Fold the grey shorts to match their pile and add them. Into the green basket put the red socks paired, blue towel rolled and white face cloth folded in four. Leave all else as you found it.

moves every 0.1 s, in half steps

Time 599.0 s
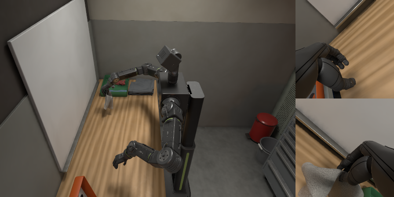C536 R411757614500600500400500502003t505527604i518541605m502544607r489541603l477540592e505703639 L464771442501600500600499502030t513482604i517439605m503439605r489439602l477438592e531692391

hold
R500498504502502502500
hold
hold
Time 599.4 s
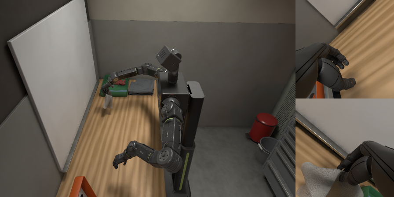C536 R410757616500600500400500503003t505527604i518541605m502544607r489541603l477540592e505703638 L464771442501600500600499502030t513482604i517439605m503439605r489439602l477438592e531692391

hold
hold
hold
hold
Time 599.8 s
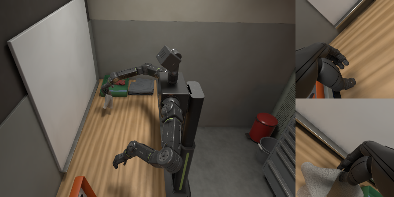C536 R410757616500600500400500503003t505527604i518541605m502544607r489541603l477540592e505703638 L464771442501600500600499502030t513482604i517439605m503439605r489439602l477438592e531692391

hold
hold
hold
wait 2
R500490508500506500500
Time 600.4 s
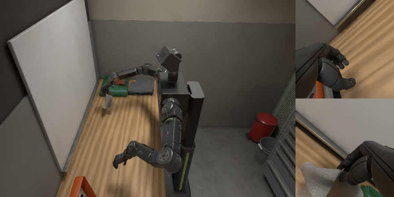C536 R410757616500600500400500503003t505527604i518541605m502544607r489541603l477540592e505703638 L464771442501600500600499502030t513482604i517439605m503439605r489439602l477438592e531692391

R495482520498510500500
R489470534498518500500
R484462543500522500500
R482458545500524500500
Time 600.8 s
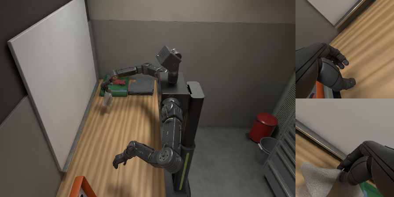C536 R408753621500600500401500513003t504527604i518541605m502544607r489541603l477540592e504702638 L464771442501600500600499502030t513482604i517439605m503439605r489439602l477438592e531692391

R484460543500522500500
R487468535500520500500
R491476528502514500500
R495484516
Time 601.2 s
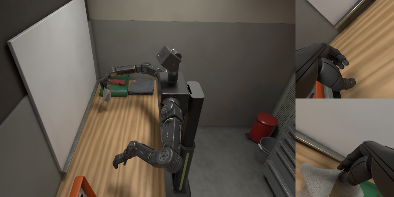C536 R406748627500600500403500523003t504527604i518541605m502544607r489541603l477540592e503701638 L464771442501600500600499502030t513482604i517439605m503439605r489439602l477438592e531692391

R500490508500504500500
R502496502
R502498500
hold
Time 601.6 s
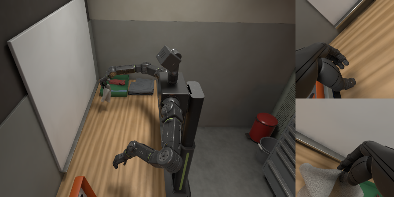C536 R406747628500600500403500524003t504527604i518541605m502544607r489541603l477540592e502701638 L464771442501600500600499502030t513482604i517439605m503439605r489439602l477438592e531692391

hold
hold
B501496500
B502487500
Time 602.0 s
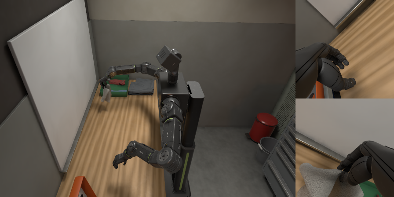C536 R405747628500600500403500524003t504527604i518541605m502544607r489541603l477540592e502701638 L464771442501600500600499502030t513482604i517439605m503439605r489439602l477438592e531692392

B503476500
B504466501
B505457501
B506449501
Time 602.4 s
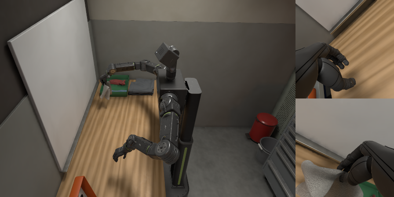C536 R403747643500600500403500524003t504527604i518541605m502544607r489541603l477540592e500701651 L462771457501600500600499502030t513482604i517439605m503439605r489439602l477438592e529692405

B507442500
B508438500
B508435501
B508434501
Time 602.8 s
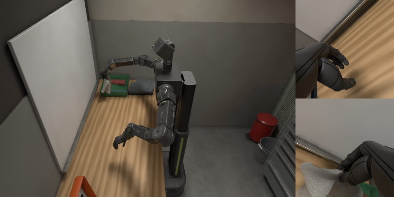C536 R399747669500600500403500524003t504527604i518541605m502544607r489541603l477540592e496701676 L458771483501600500600499502030t513482604i517439605m503439605r489439602l477438592e526692430

B508434501
B508436501
B507439501
B507444500
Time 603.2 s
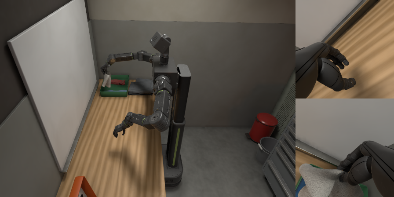C536 R395747695500600499403501524003t504527604i518541605m502544607r489541603l477540592e492701702 L455771509501600499600499502030t513482604i517439605m503439605r489439602l477438592e523692456

B506452500
B505460501
B504469501
B503479500
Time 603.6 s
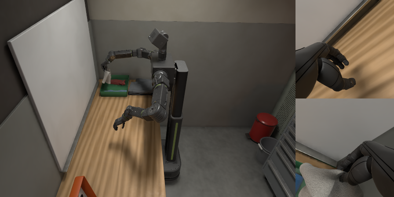C536 R393747711500600499403501524003t504527604i518541605m502544607r489541603l477540592e490701720 L453771525501600499600499502030t513482604i517439605m503439605r489439602l477438592e521692474

B501490500
hold
hold
hold
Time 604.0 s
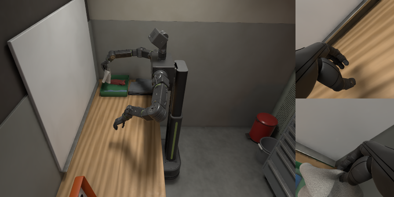C536 R393747711500600500403500523003t504527604i518541605m502544607r489541603l477540592e489701722 L453771525501600500600499503030t513482604i517439605m503439605r489439602l477438592e520691476

hold
hold
hold
hold
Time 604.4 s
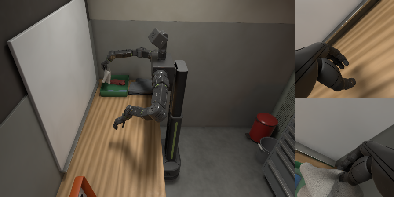C536 R393747712500600499403501524003t504527604i518541605m502544607r489541603l477540592e489701722 L452771526501600499600499502030t513482604i517439605m503439605r489439602l477438592e520692476

hold
hold
hold
hold
